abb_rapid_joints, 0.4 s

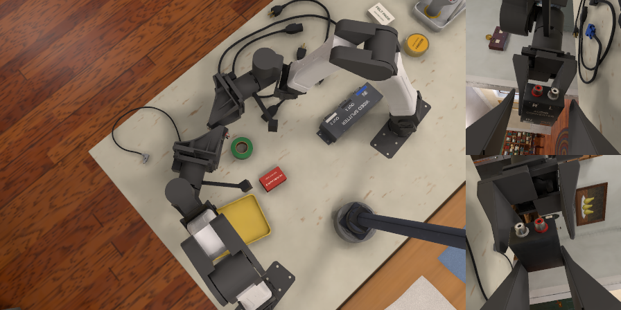R joints 28 31 124 -67 45 92, 411 57 145, 29 96 3, -1 -3 100, 40. L joints 13 14 149 -72 41 87, 382 65 143, 47 -88 -1, 4 3 -100, 62. Camera 118 254 1070, 22 -17 -96, -76 -65 -5
T_ROB_R: MoveAbsJ [27.8,30.9,123.6,-67.1,44.6,91.9], vmax, fine, tool0;
T_ROB_R: g_MoveTo 39.7;
T_ROB_L: MoveAbsJ [12.7,13.6,148.6,-71.7,40.6,86.8], vmax, fine, tool0;
T_ROB_L: g_MoveTo 62.2;

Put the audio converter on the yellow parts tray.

T_ROB_R: g_MoveTo 34.9;
T_ROB_L: MoveAbsJ [12.9,14.1,148.1,-72.1,40.0,87.2], vmax, fine, tool0;
T_ROB_L: g_MoveTo 34.5;
